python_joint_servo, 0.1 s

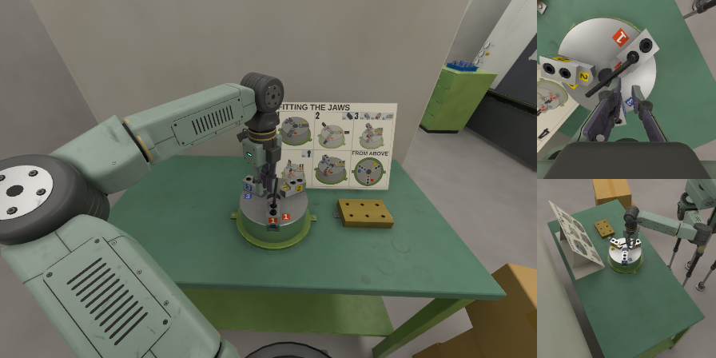R joints -76 113 76 106 63 97 -93, 648 132 162, -2 0 -100, -85 52 1, 17. Torso joints 607. Base. Camera 240 20 528, 76 18 -63, 23 -97 0
arm.servo_j([-1.321, 1.977, 1.329, 1.850, 1.100, 1.685, -1.626])
arm.gripper.move(0.017)
torso.move(0.607)
base.move(0.000, 0.000, 0.000)

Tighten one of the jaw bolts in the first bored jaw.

arm.servo_j([-1.211, 1.966, 1.326, 1.841, 1.116, 1.687, -1.858])
